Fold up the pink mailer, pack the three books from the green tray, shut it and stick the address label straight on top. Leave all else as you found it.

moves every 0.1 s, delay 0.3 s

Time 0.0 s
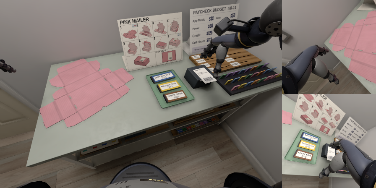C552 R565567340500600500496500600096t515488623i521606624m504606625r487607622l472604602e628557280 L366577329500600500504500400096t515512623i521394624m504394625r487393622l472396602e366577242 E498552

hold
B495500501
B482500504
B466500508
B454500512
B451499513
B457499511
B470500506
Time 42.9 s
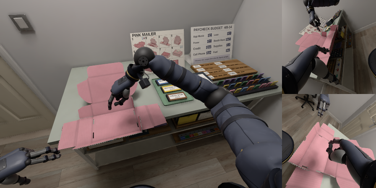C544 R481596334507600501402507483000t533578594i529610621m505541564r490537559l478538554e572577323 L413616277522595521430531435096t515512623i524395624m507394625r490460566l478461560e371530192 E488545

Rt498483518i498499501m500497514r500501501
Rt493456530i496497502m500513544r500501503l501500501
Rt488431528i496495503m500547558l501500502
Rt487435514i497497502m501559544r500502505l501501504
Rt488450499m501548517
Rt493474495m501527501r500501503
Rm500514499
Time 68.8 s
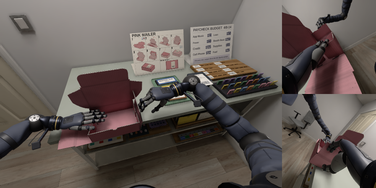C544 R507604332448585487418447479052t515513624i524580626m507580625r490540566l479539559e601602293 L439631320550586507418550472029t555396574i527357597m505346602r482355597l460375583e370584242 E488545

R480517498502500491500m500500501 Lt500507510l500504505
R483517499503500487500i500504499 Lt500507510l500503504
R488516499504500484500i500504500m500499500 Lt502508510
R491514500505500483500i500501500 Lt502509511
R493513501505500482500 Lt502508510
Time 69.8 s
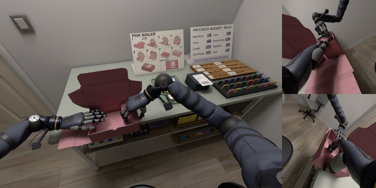C544 R491615328484599496405484473052t515513624i524581625m507580625r490540566l479539559e586598308 L439631321550586507418550473029t554396575i527357597m505346602r482355597l459375583e370584242 E488545

R497508502504500485500t500506499i500498500m499497500l501500498
R498510502504500484500t500507499i500497500m499496500 Ll500505504
R500512503504500484500 Lt500507510l500504504
R500512503504500485500t500507499i500497500m500497500 Lt499506510l500503503
R500509503502500489500t500508499i500497500m500497500r500501499 Lt498506510l500502503
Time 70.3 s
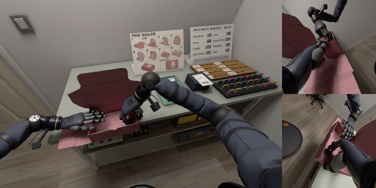C544 R491618328515599505405516474044t515518624i524577625m507577624r490540563l478539557e577593315 L439631320550586506418550472029t555396574i527357597m505346602r482355597l461380587e370584242 E488545

R501506502t501509499i500496500m500496500 Lt499507510
R502505502t501510499i499496500m500495500r500501499l500501499 Ll500501502
R502505503t501511498i499496499m500494499r500500499
R502503503499500501500t501511498i499494499m500493499
R502501503499500503500t500510498i500494499m500492498r500500499l500500499 Lt499506510l500502502
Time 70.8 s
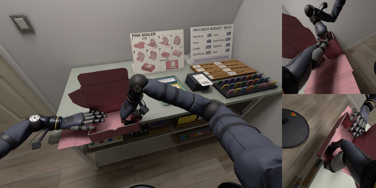C544 R493622328536593510411537476035t515523624i524573625m506573624r490541562l479539557e571590319 L439631320550586506418550472028t554395574i527357597m505346602r482355597l461380587e370584242 E488545

R502500503499499503500t500510498i500494499m500492498 Lt498506510
R502500503499499504500t500511498i500494499m500493498r500501499 Lt499507510l499501502
R503499503497500508500t500511497i500493498m500493498 Ll500502502
R504498503495500513500t500512497i499493499m500492498r500500499l500500499 Ll500501502
R505498504495500516500t501513496i499493498m500492498r500500499 Lt499507510
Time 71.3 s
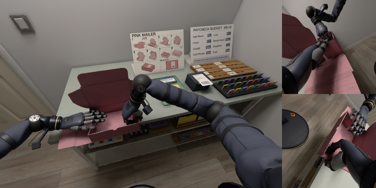C544 R495622329533594510410535475020t516532623i523566624m506566624r490541561l478540555e573590318 L439631320550586506418550472028t554395574i527357597m505346602r482355597l460379587e370584242 E488545

R505498504495500516500t501513496i499493499m500493498r500500499 Lt498506510
R504499504497501511500t502515495i500493498m499493498
R502501504498501505500t502515495i500493499m499493498r500500499l501501499 Lt498506509
Rt502516494i499492498m499491497 Lt499506508l500504505
Rt502517493i499491497m500490496 Lt500506508
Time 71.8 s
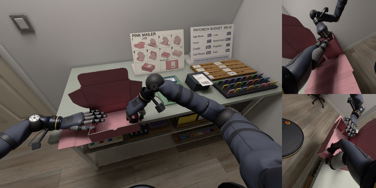C544 R496621329511599503404511473007t515537622i523560623m506560623r490542559l478540554e584594312 L439631320550586507418550473029t553396575i527357597m505346602r482355597l460375583e370584242 E488545

Rt502519492i499490496m500489495l500500499 Lt498505508l500505505
Rt502521491m500489495r500500499
R500500503501501495500t502520492i498490497r500500498l500500499 L500522498t497504508
R499499503502500490500t501515494i498493498m499491497l500501499 L500519498l500502502
R499504503502500491500t501512496i498493498m499492497l500501499 L500518499l500502503
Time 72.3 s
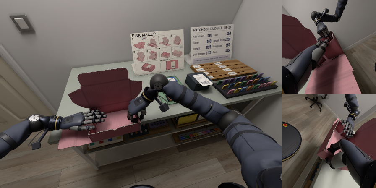C544 R497620329506600502404506473004t515539622i524558624m506558623r490543558l479541553e586595311 L439631320550586507418550473029t553395575i527357597m505346602r482355597l460376584e370584242 E488545

R500511503t500510496i499494498 L500516499t499505508
R501516502t500510497m500494498r499501499l500500499 L500516499t499506508l500502502
R503521503t500510497i500497499m500495499 Ll501502502
R504523503499500498500t502510496m500497499 Lt500505507
R505525504t502511496 Lt499504507
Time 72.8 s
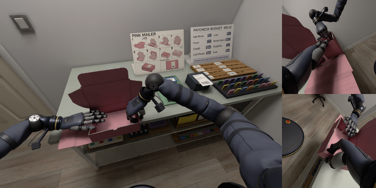C544 R497621329515599505405516474004t515538623i523558624m506558623r490543557l478542552e583593313 L439631320550587507418550473028t552395575i527357597m505346602r482355597l459378586e370584242 E488545

R506525504m500498500r500500502 Lt499504507
R506525503t501510497m500499500r500500502 Lt498504506
R504525503t500504499i500499500r500500501 Lt499504506l501500501
R502525502t499500500i500501500m500501500
R502524501m500501500r500500502 Lt500503506l501501501
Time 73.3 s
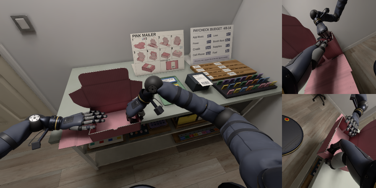C544 R496623330515599508405517473006t516535624i523556624m506556622r490543552l478542550e583594314 L439631320550587506418549472028t550395575i527357597m505346602r482355597l460378586e370584243 E488545

R504521502i500501500 Lt499503506
Lt498503505
R507516503t501505498i500502500m500503500 Lt500505506
R507509503494502504500t501500499i500507501m500508501r500500508l500499501 Lt501505507
R506501503493502509500i500508502m500509502r500500512l501498505 Lt500504507
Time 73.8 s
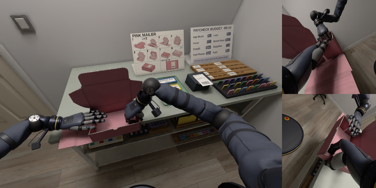C544 R495625330517598509405518473013t515528625i523557624m506556623r490542548l478542550e581595313 L439631320550587507418549473027t550394574i527357597m505346602r482355597l460377585e371584242 E488545

R506494503493502512500t501500499i501507501r500500515l501499504
R504489503494501513500i501504501m500504501r499500520l501499506e517501491 Lt498504507
R502486503495501510500t500496500i500506501m500506501r499500516 Lt499505507
R501482503496501507500i500505500r499502512l501499504
R500473503r500501505 Lt500505507
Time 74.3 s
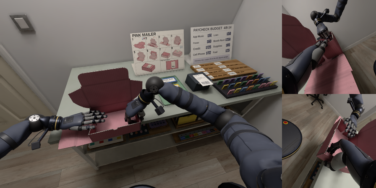C544 R495622329508600504404509473023t515527624i523565625m506565624r490542556l478540554e584595311 L439631320550587506417549472027t551394574i527357597m505346602r482355597l461377585e370584242 E488545

R500464502499500502500r501498497 Ll500502502
R499474501r501497495 Lt499504508
R499490501r500497495 Ll499502503
R499500502r500500498 Lt497504507l499501502
Rr500500498 Lt497504507
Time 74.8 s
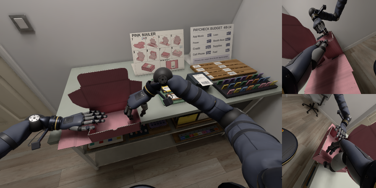C544 R495609329496600500404496473032t515523624i524571625m506571625r490542572l479539559e587592312 L439631320549587506417549472028t551395574i527357597m505346602r482355597l461377585e370584241 E488545

Ll500502502
Lt496503507l500502503
hold
R500502502
Lt498504506l500502503
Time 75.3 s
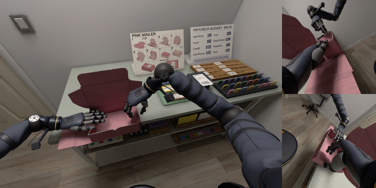C544 R495606329496600500404496473033t515523624i524571625m506571625r490540567l479539559e586591313 L439631320549587507417549473028t551395574i527357597m505346602r482355597l460377585e370584241 E488545

hold
Ll500503504
Lt499504506
R499499502499500502500t500492500i500507500m500507500 Lt499503506l501504504
R499494503498500507500t500490500i500509500m500509500 Ll501504504
R500489503496500511500i500508500 Ll500503503
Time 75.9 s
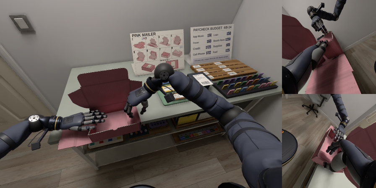C544 R495607329496600499404496473033t515523624i524571625m506571625r490540567l479539559e587591312 L439631320549587507417549473028t550395574i527357597m505346602r482355597l460375583e370584241 E488545

R501487503496500513500 Ll500503502
R499494502497500510500 Lt497503507l500503503
R494511500499500503500 Lt497504507l500502502
R490524500500500497500 Lt499505507
R490528500501500494500
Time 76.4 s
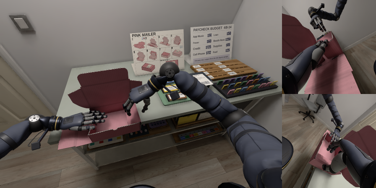C544 R495602329482598495405481474051t515514624i524580625m506580626r490540567l479539559e590593310 L439631320549587507417549473027t551394574i527357597m505346602r482355597l460378586e370584241 E488545

R492526500502500493500 Ll500501501
R494523500502500492500 Ll500500501
R496519501502500491500t500503500m500499499 Lt499504508
R497512501503500489500t500510500i500497500m500496499r500501498l500500499 Lt498504508
R497507501504500487500t501518498i499493499m500493498r500500497l500500498
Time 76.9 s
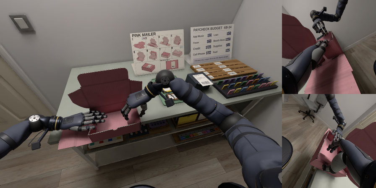C544 R492611328484599496405484474052t515513624i524580625m506580626r490540567l479539559e587596308 L439631320549587506417549473028t551394573i527357597m505346602r482355597l461379586e370584241 E488545

R497505501504500485500t502524496i499489499m500490498r500500497l501500497 Lt497504507
R496506501504500485500r500500497
R496508501504500485500t502531491i499490498m500490497r500500497l501501497 Lt497504507
R497510500504500485500t502528492m500493498r500500497 Lt496503507l499502503
R497512500504500484500t502527492i499491498m500491498r500500497l500500498
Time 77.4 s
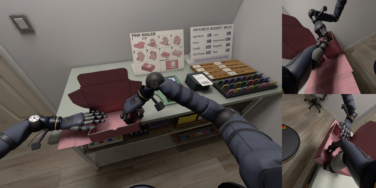C544 R492618328507600502404508474040t515518624i523573624m506573624r490540564l479539557e581593313 L439631320549587507417549473028t551395574i527357597m505346602r482355597l460377585e370584241 E488545

R497512500503499486500t503529491i500492499m500492499r500500497l500500498 Ll500502502
R497510501t503528490i500493499l500500498 Lt498504507
R498507501t503530489i500494499m500494499r500501498l500501498 Lt499504507
R498506500t502525492i500496500m500496500r500501498 Ll501502502
R497506500t502527490i499495499m500495499l500501499 Lt500505507
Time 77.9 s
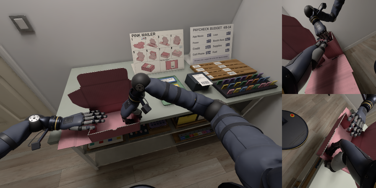C544 R493621329534593510410536475018t515528623i522561622m506562621r490540560l479540554e571589319 L439631320549587507417549473028t551395575i527357597m505346602r482355597l459376584e369584241 E488545

R497505501499500502500r499501499l500501499 Lt498504507
R498503501498500503500t503529489i499492498m499493499 Lt499505507
R499502501498500503500t503527489i500494498m499495499r499501499 Lt501506507
R500502501498499505500t503528488i499492497m499492497r500502499
R501501502496499511500i499491496m500491496 Lt499504507
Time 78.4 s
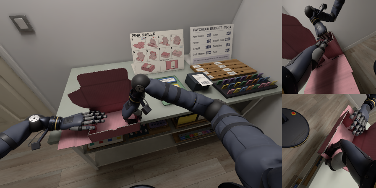C544 R495622329535593510410536476006t515535622i522556622m506556621r490541557l479541551e573589318 L439631320549587506417549473028t551395574i527357597m505346602r482355597l460378586e369584241 E488545

R503500502495500515500
R504499503495500517500i499490496 Ll499502502
R504499502496500514500t503527488i498487495m499488495 Lt498504507
R503500502497500508500
Rt502526488i498485494m499486493 Ll499500501
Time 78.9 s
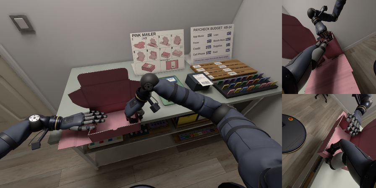C544 R496621329520598506406521474004t516538622i523557623m506557623r490543556l478541551e580591315 L439631320549587506417549472028t551395574i527357597m505346602r482355597l461378586e370584241 E488545

R501501503499501501500
L500516500l499501501
R502499503498501504500t502522491i499489496m500489494 Lt498504507
R503496503496501510500t501517493i499492497m500491495 Ll500505505
R504496503496501513500t500513495m499492496 Lt498503506l500506506
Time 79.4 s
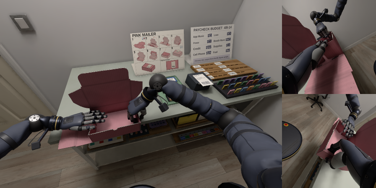C544 R497621329507600502404508472003t515539622i523557624m506557624r490544556l478541551e586594311 L439631320549587506417549473028t550395574i527357597m505346602r482355597l460376584e370584242 E488545

R504503503497501509500t500511496i499493497m499493496 Lt498503505l499503502
R503511504t500510497i499494498m499494497 Ll499502501
R503516504t500509497i499495498m500495497 Lt499503504l499501500
R504521504m500496498 Lt499502504l499501500
R505524504t501511496i499498499m500497499 Ll500501500
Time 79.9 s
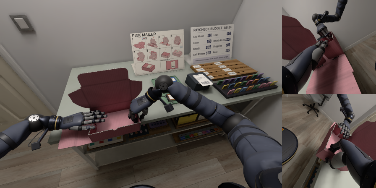C544 R497620329494600499404494472004t515538623i523557624m506557624r490544556l478541551e590596307 L439630320549587509417550474029t551395576i527357597m505346602r482355597l460378586e370584241 E488545

R506527504m500498499 L500518500l500501500
R506528504t500511496 Lt500502504l500502500
R505528504t500506498i500499500m500499499 Ll500501499
R502528503t500501500m500499500r500500501 Lt502504504l501502500
R501528502t499500500i500501500m500501500r500500501 Lt500504506l501501499
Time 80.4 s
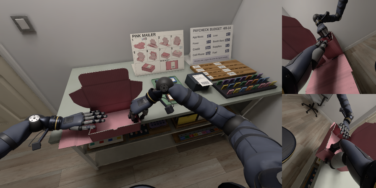C544 R496621331492600502404493472005t516536623i523557624m506557624r490544555l478541551e591597308 L439631321549587509417549473028t549395575i527357597m505346602r482355597l459377585e370584243 E488545

R502527502t500501500 Lt502505506l501500499
Ri500501500r500500501 Lt505506507l500499498
Rt500504499i500499500 Lt505507508l500499500
R504523502t499498499i500506501m500507501r500500503l500499501 Ll500500502
R503517502494501496500t499497499i501508501m500508501r500499508 Lt503506509l500500502
